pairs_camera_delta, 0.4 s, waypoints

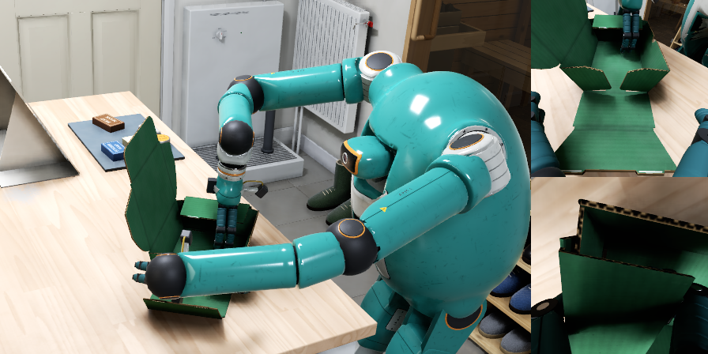R -96 123 1713, -16 87 47, 11 49 -87, 70, tips 0 -44 144, 12 43 145, -12 43 145. L -137 194 1464, 7 16 98, 98 15 -9, 126, tips 0 102 125, 12 -102 129, -12 -102 129. Base. Camera 900, 7 -89 -44

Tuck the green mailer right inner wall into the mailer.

R: position x=-1 y=+11 z=+7 rotation rx=+2.0 ry=-0.2 rz=+0.5 grip=-2 thumb thumb_x=+0 thumb_y=+7 thumb_z=-1 index index_x=+0 index_y=+11 index_z=+3 middle middle_x=+0 middle_y=+0 middle_z=+0 | L: position x=-3 y=+15 z=+57 rotation rx=+4.1 ry=+0.0 rz=-0.4 thumb thumb_x=+0 thumb_y=+0 thumb_z=+0 index index_x=+0 index_y=-1 index_z=-1 middle middle_x=+0 middle_y=+0 middle_z=+0 | base forward=+0 left=+0 turn_left=+0.0
